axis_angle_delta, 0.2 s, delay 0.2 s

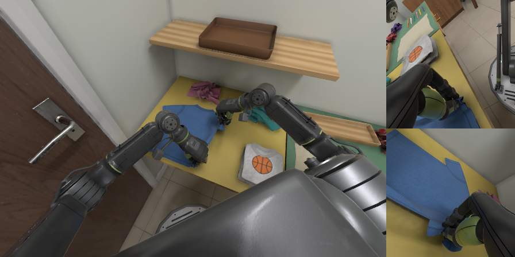R 418 -316 67, 1 0 -100, 82 57 0, 0, tips 15 39 125, 22 50 126, 5 50 126, -12 47 121, -27 48 109. L 295 -131 37, -1 0 -100, 71 70 0, 0, tips 15 -38 124, 21 -50 126, 5 -51 125, -13 -47 122, -28 -49 109. Base. Head -23 54. Camera 89 -32 587, 54 -23 -81, -39 -92 0

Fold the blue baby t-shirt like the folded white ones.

right position: 1.8 1.8 2.3; rotation: 0.05 0.04 1.00 1.5; thumb: 0.4 3.4 -1.7; index: -0.3 -2.0 -1.0; middle: 0.0 -1.0 -0.5; ring: 0.0 0.0 0.0; little: 0.0 0.0 0.0
left position: 0.7 0.6 0.9; thumb: 0.5 -3.3 -1.7; index: -0.3 2.1 -1.0; middle: 0.0 0.9 -0.5; ring: 0.0 0.0 0.0; little: 0.0 0.0 0.0
base: 0.0 0.0 0.0
